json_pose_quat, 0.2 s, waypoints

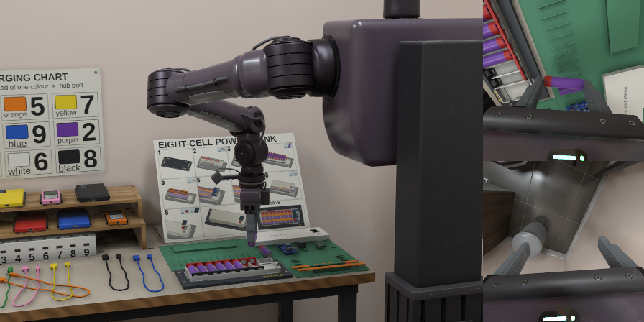R 559 -332 174, 0 0 -100, 90 43 0, 110. L 451 194 65, 1 0 -100, 93 -36 0, 64. Base. Camera -1245 680 576, 95 -26 -18, -27 -96 -1
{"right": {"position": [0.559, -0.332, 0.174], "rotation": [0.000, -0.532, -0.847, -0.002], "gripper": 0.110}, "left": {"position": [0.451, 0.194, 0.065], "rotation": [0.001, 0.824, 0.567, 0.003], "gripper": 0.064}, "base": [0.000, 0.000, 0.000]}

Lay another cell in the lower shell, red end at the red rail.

{"left": {"position": [0.418, 0.207, 0.067], "rotation": [0.001, 0.983, 0.184, 0.001], "gripper": 0.053}}
